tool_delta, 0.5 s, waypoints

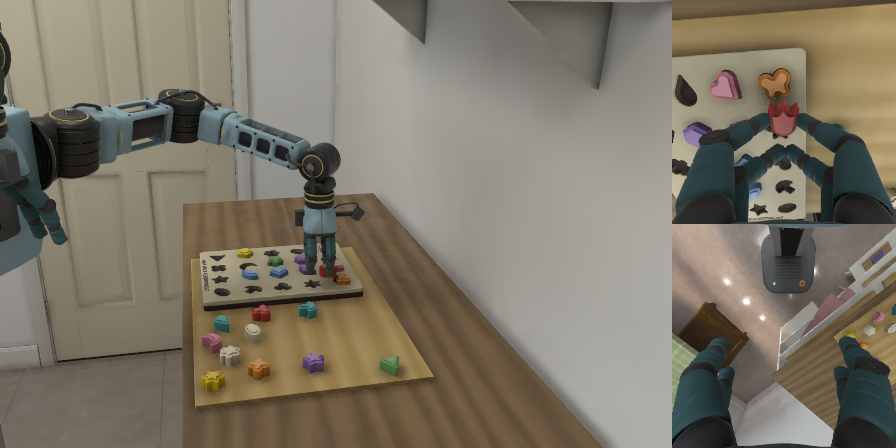R -386 293 666, 0 100 0, 48 0 87, 112, tips 19 -66 131, 19 66 131, -19 66 131, -19 -66 131. L -26 541 1168, 0 100 -1, 15 -1 -99, 23, tips 19 19 131, 19 -21 131, -19 -6 127, -19 8 127. Base. Camera 1513, 1 36 93, 100 -2 0

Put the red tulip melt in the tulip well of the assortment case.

R500500500500500500500 L468366500500500532485t500491497i500514495m500502499r500498499 B500500500
